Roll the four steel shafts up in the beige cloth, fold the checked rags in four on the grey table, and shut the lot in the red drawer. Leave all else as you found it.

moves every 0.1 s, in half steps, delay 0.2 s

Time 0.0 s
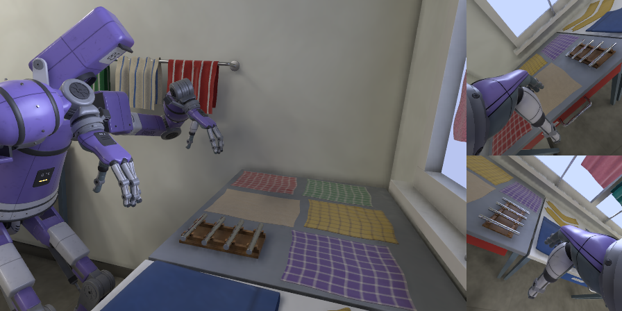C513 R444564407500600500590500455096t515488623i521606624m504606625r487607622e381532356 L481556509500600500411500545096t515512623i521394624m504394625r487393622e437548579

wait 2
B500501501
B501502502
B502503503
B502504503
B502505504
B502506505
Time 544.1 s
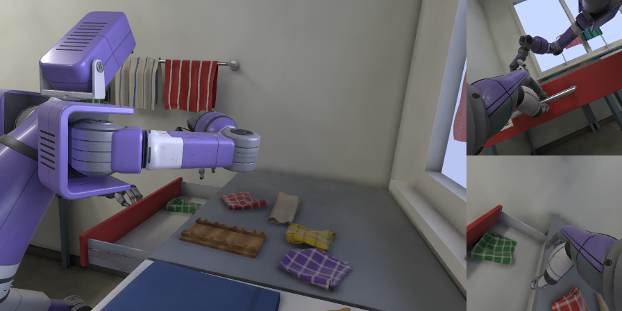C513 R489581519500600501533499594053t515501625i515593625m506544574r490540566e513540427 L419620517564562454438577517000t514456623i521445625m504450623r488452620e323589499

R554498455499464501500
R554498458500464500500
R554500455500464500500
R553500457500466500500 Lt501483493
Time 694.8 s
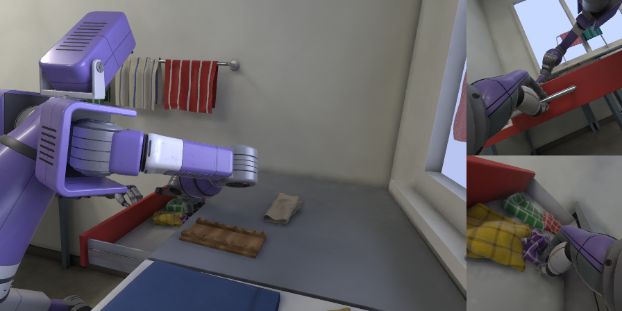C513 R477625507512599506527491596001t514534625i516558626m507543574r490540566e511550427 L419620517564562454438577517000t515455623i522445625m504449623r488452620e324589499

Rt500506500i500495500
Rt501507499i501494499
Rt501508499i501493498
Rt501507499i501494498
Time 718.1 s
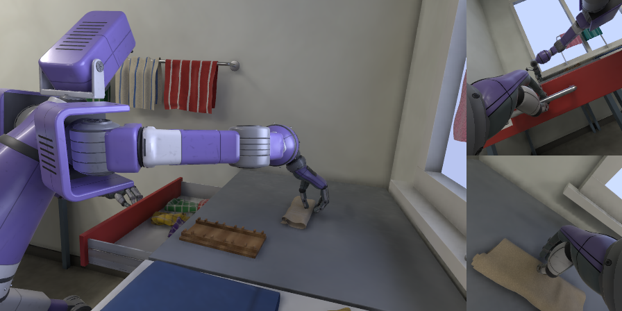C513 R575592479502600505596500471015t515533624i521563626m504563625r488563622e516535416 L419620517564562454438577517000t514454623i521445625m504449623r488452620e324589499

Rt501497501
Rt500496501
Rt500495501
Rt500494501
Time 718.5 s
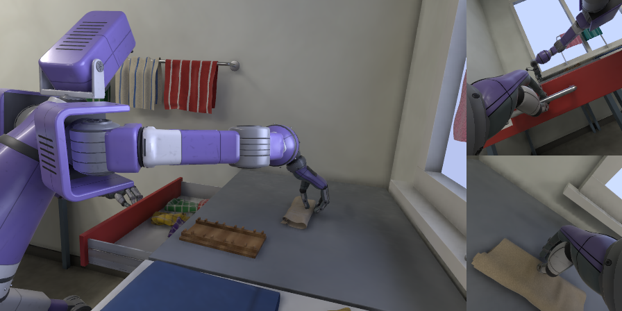C513 R575592479502600505596500471014t515534624i521563626m504563625r488563622e516535416 L419620517564562454438577517000t514454623i521445625m504449623r488452620e324589499

hold
Rt501494501
hold
hold
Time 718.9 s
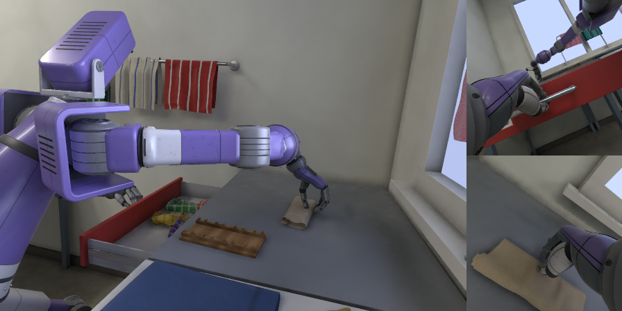C513 R575592479502600505596500471017t515531624i521563626m504563625r488563622e516535416 L419620517564562454438577517000t514454623i521445625m504449623r488452620e324589499

hold
hold
R500506500499500499500
Rt500498500
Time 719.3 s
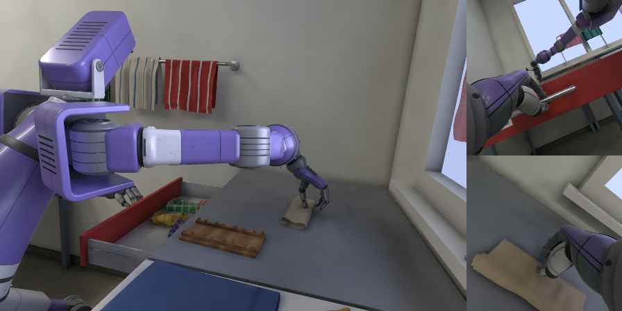C513 R575592479502600505596500471019t515529625i521563626m504563625r488563622e516535416 L419620517564562454438577517000t514454623i521445625m504449623r488452620e324589499

Rt500499500
hold
R500504500t501500500
R500498500t500501500
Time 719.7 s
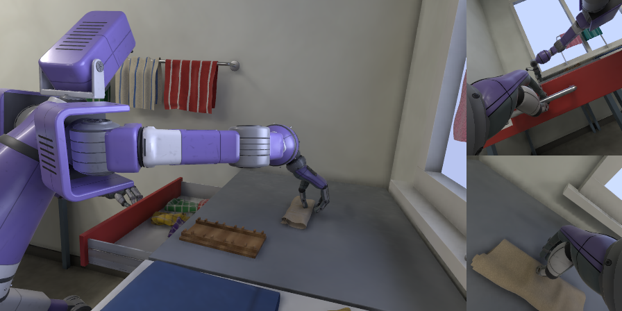C513 R575592479502600505596500471020t515528624i521563626m504563625r488563622e516535416 L419620517564562454438577517000t514454623i521445625m504449623r488452620e324589499

R500492500
R499484501t500501500
R497478500t500501500
R496474501t500501500
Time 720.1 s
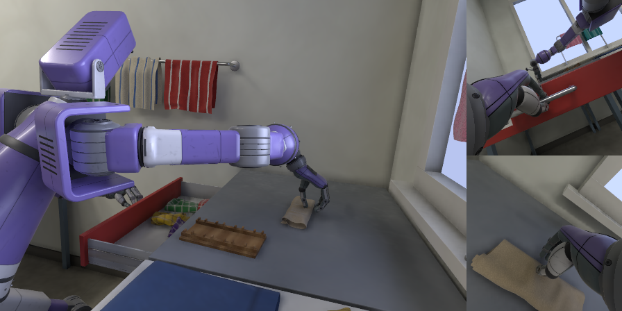C513 R575591479502600505596499471019t515529624i521563626m504563625r488563622e516535416 L419620517564562454438577517000t514454623i521445625m504449623r488452620e324589499

R490470502
R483468506500502500500
R475470506e499476499
R469474509501504501500e499478501
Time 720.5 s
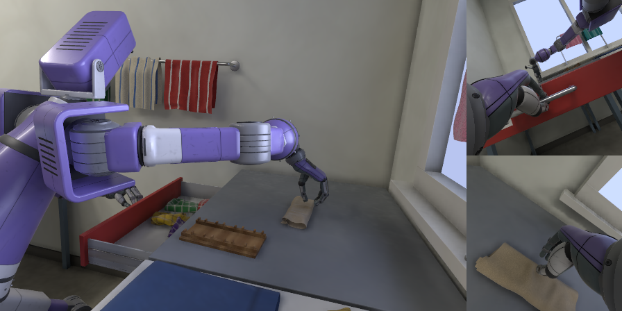C513 R573585480502600505596499471018t515530624i521563626m504563625r488563622e516532415 L419620517564562454438577517000t514454623i521445625m504449623r488452620e324589499

R465476511
R465478511
R466478509499502501500
R472480506499504501500
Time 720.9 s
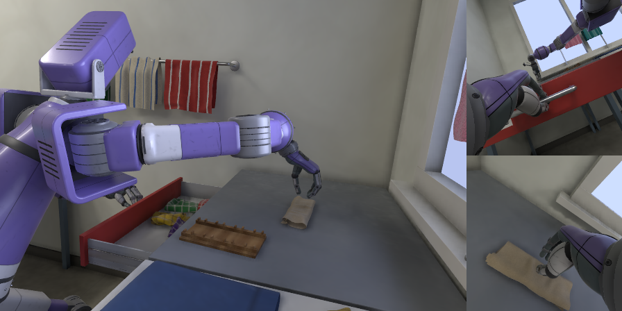C513 R566580482502600505595500469018t515530624i521563626m504563625r488563622e516529415 L419620517564562454438577517000t514454623i521445625m504449623r488452620e324589499

R475484506
R477486506500502500500
R483488506
R487492504
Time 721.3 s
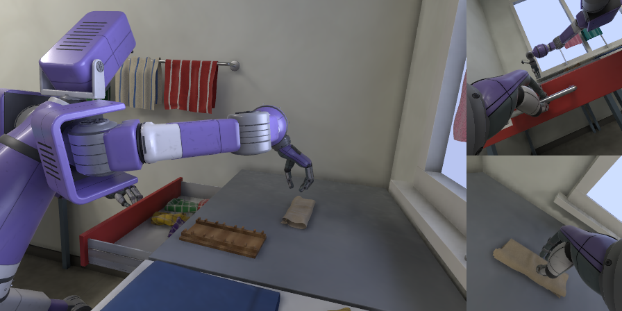C513 R561576483502600505594500467018t515530624i521563626m504563625r488563622e516527416 L419620517564562454438577517000t514454623i521445625m504449623r488452620e324589499

R492496503501502501500
R493496502
R497498500
hold
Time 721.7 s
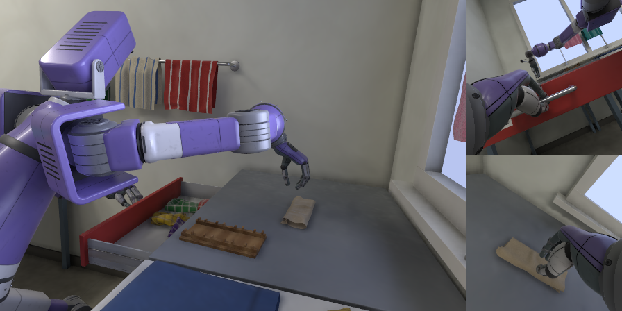C513 R559575484502600505594500466018t515530624i521563626m504563625r488563622e516527416 L419620517564562454438577517000t514454623i521445625m504449623r488452620e324589499

hold
hold
hold
hold
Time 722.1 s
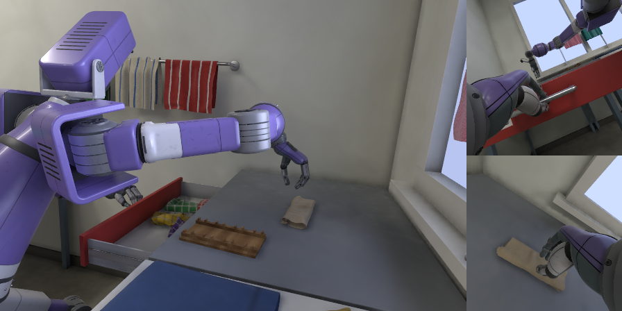C513 R559575484502600506594500466018t515530624i521563626m504563625r488563622e516527416 L419620517564562454438577517000t514454623i521445625m504449623r488452620e324589499

hold
hold
hold
hold
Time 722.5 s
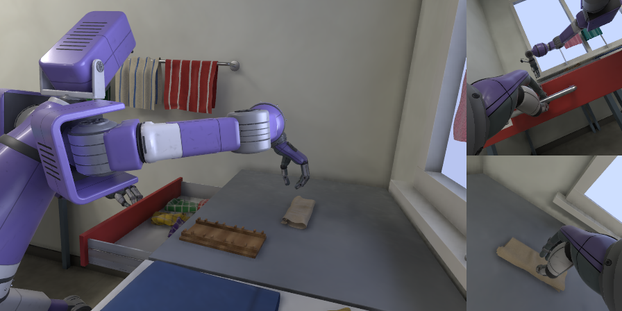C513 R559575484502600505594500466018t515530624i521563626m504563625r488563622e516527416 L419620517564562454438577517000t514454623i521445625m504449623r488452620e324589499

hold
hold
hold
hold
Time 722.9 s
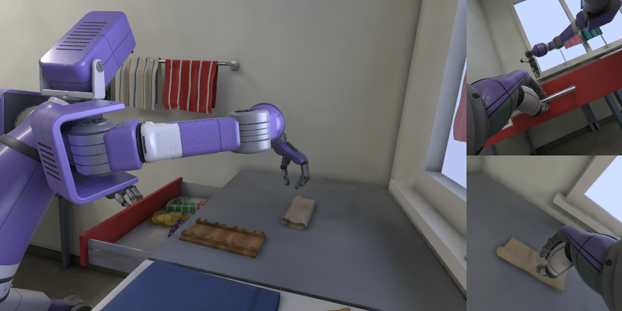C513 R559575484502600505594500466018t515530624i521563626m504563625r488563622e516527416 L419620517564562454438577517000t514454623i521445625m504449623r488452620e324589499

hold
Lt502485493
hold
hold
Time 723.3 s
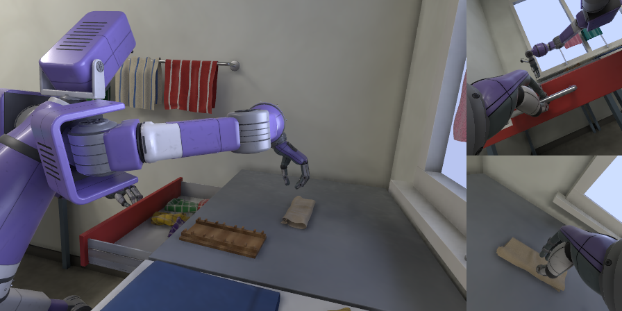C513 R559575484502600505594500466018t515530624i521563626m504563625r488563622e516527416 L419620517564562454438577517000t514454623i521445625m504449623r488452620e324589499

hold
hold
hold
hold
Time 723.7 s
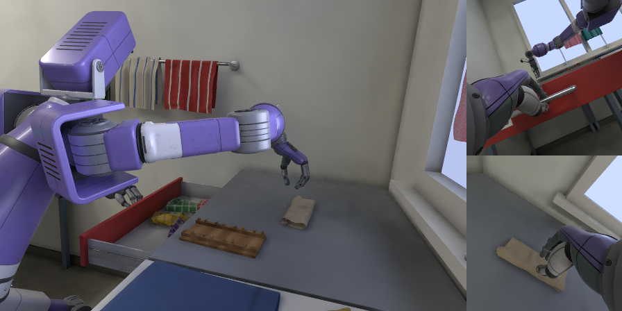C513 R559575484502600505594500466018t515530624i521563626m504563625r488563622e516527416 L419620517564562454438577517000t514454622i521445625m504449623r488452620e324589499

hold
hold
hold
hold
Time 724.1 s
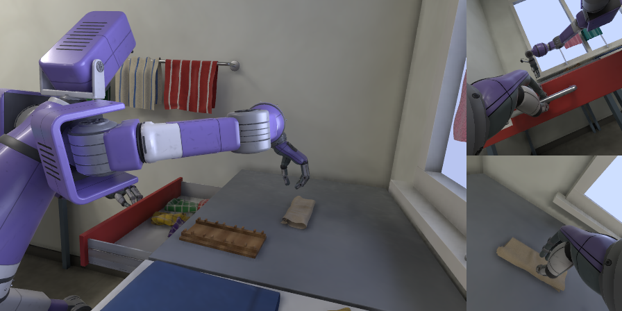C513 R559575484502600505594500466018t515530624i521563626m504563625r488563622e516527416 L419620517564562454438577518000t514454622i521445625m504449623r488452620e324589499

hold
hold
hold
hold
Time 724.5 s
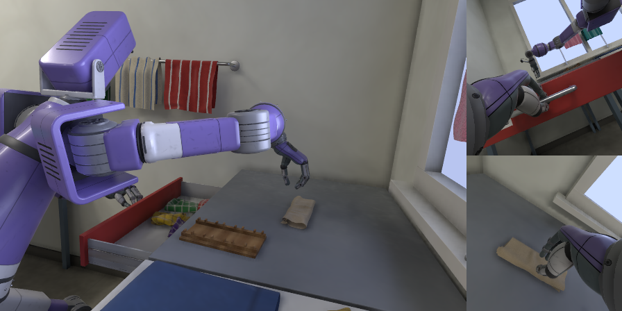C513 R559575484502600505594500466018t515530624i521563626m504563625r488563622e516527416 L419620517564562454438577517000t514454622i521445625m504449623r488452620e324589499

hold
hold
hold
hold
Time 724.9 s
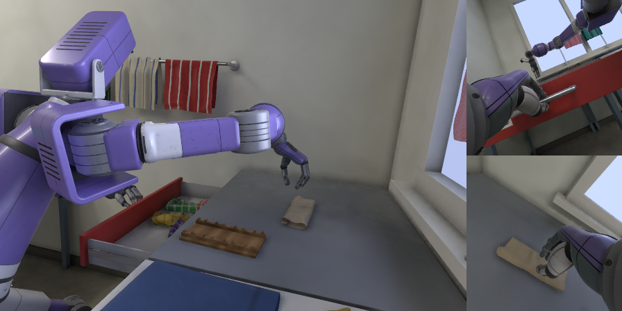C513 R559575484502600505594500466018t515530624i521563626m504563625r488563622e516527416 L419620517564562454438577517000t514454622i521445625m504449623r488452620e324589499

hold
hold
hold
R500502500t500499500i500501500m500501500r500502500 Li499508497
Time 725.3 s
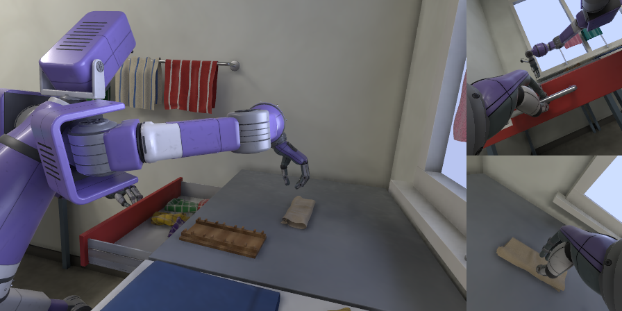C513 R559575484502600505594500466018t515530624i521563626m504563625r488563622e516527416 L419620517564562454438577517000t514454622i521445625m504449623r488452620e324589499

R501504499t500494500i500507500m500507500r500507500
R504508499t500488500i500512500m500512500r500510500
R507512498t500484500i500516500m500514500r500516500
R508516497497500500500t500485500i500515500m500514500r500515500
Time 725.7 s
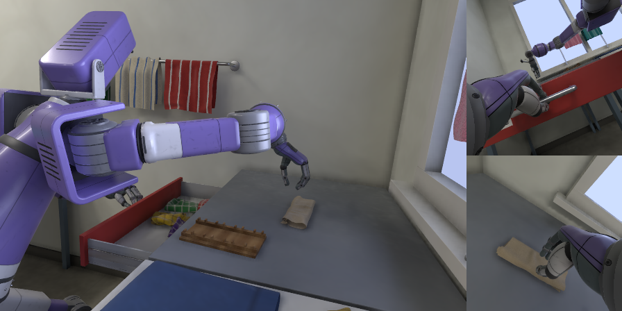C513 R559576484502600505594500466030t515524625i521570626m504570625r488570622e516527416 L419620517564562454438577518000t514455622i521445625m504449623r488452620e324589499

R508516497m500510500
R508518497
R510518496 Lt501485493
R510520496
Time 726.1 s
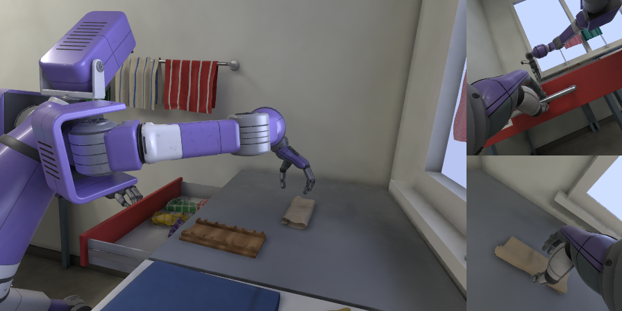C513 R561579483502600504594500466059t515510625i521584626m504584625r488584622e516529417 L419620517564562454438577518000t514455622i521445625m504449623r488452620e324589499

R510518496
R508518497
R508518497499500501500
R507520498
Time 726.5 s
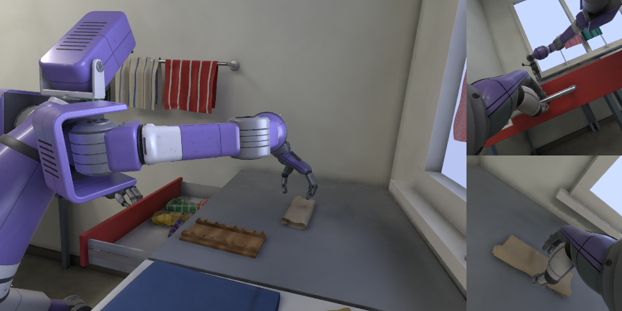C513 R563583483502600504594500466060t515509625i521585626m504584625r488584622e516531417 L419620516564562454438577518000t514455622i521445625m504449623r488452620e324589499

R507520498
R506520497
R503520497e500502500
R501520499
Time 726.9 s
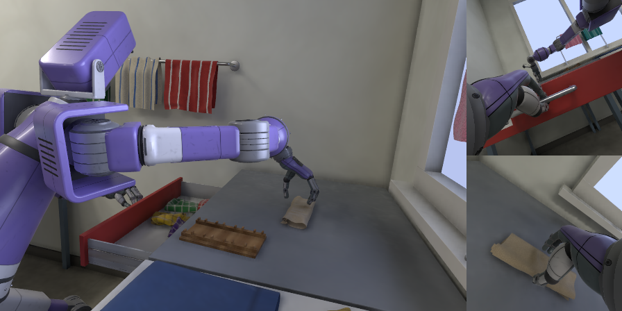C513 R564587482501600503594500466060t515509625i521585626m504584625r488584622e516533417 L419620516564562454438577518000t514455622i521445625m504449623r488452620e324589499

R499516501
R497514500
R499512501
R500510500
